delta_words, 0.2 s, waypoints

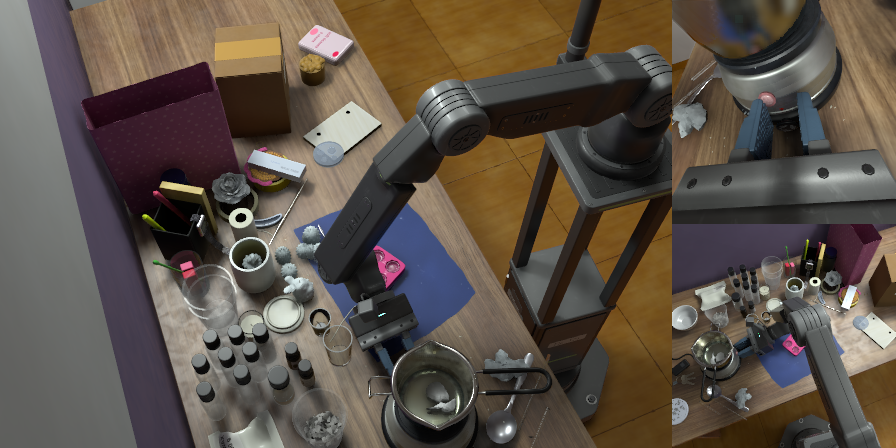R 46 1089 435, 39 31 -87, -92 12 -37, 27. Camera 1873, -5 84 54, 100 5 0

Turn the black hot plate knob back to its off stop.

R right 1 close 14
